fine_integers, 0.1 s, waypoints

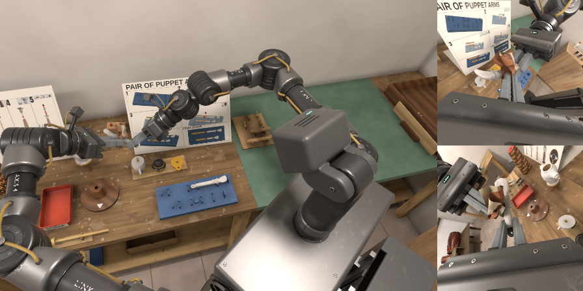R 608 36 294, 34 79 -51, 58 -61 -55, 13. L 621 68 321, -17 -81 -56, -97 5 22, 2. Base. Camera 49 292 1047, 38 -47 -80, -73 -68 5
60770,3589,29362,-21438,-5128,-7525,1348,62094,6819,32126,16327,-15284,6197,165,0,0,0

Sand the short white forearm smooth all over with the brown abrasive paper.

60808,3559,29338,-21418,-5137,-7531,0,62038,6833,31741,16334,-15317,6196,0,0,-8,5
